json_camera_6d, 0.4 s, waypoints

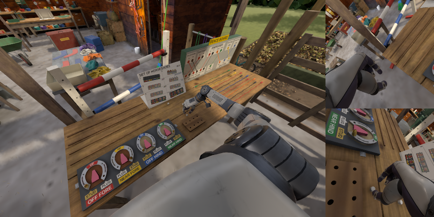R 195 31 862, -1 66 75, -100 3 -4, 14, tips 15 26 124, 15 67 125, 6 44 74, -10 41 66, -22 39 60. L -598 176 347, 0 67 75, 23 73 -65, 10, tips 15 -29 125, 15 -65 125, 7 -43 74, -10 -40 66, -21 -39 59. Base. Camera 1573, 0 -66 -75
{"right": {"position": [0.195, 0.031, 0.862], "rotation": [0.050, 0.747, -0.663, -0.999, 0.031, -0.040], "gripper": 0.014, "thumb": [0.015, 0.026, 0.124], "index": [0.015, 0.067, 0.125], "middle": [0.006, 0.044, 0.074], "ring": [-0.010, 0.041, 0.066], "little": [-0.022, 0.039, 0.060]}, "left": {"position": [-0.598, 0.176, 0.347], "rotation": [0.973, -0.173, 0.153, 0.231, 0.726, -0.647], "gripper": 0.010, "thumb": [0.015, -0.029, 0.125], "index": [0.015, -0.065, 0.125], "middle": [0.007, -0.043, 0.074], "ring": [-0.010, -0.040, 0.066], "little": [-0.021, -0.039, 0.059]}, "base": [0.000, 0.000, 0.000]}

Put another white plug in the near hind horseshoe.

{"right": {"position": [0.199, 0.037, 0.871], "rotation": [0.069, 0.746, -0.662, -0.998, 0.052, -0.045], "gripper": 0.015, "thumb": [0.015, 0.026, 0.124], "index": [0.015, 0.068, 0.126], "middle": [0.006, 0.044, 0.074], "ring": [-0.010, 0.041, 0.066], "little": [-0.021, 0.039, 0.059]}, "left": {"position": [-0.598, 0.177, 0.346], "rotation": [0.974, -0.173, 0.150, 0.229, 0.728, -0.647], "gripper": 0.010, "thumb": [0.016, -0.028, 0.125], "index": [0.015, -0.064, 0.125], "middle": [0.007, -0.043, 0.075], "ring": [-0.010, -0.040, 0.066], "little": [-0.021, -0.038, 0.059]}, "base": [0.000, 0.000, 0.000]}
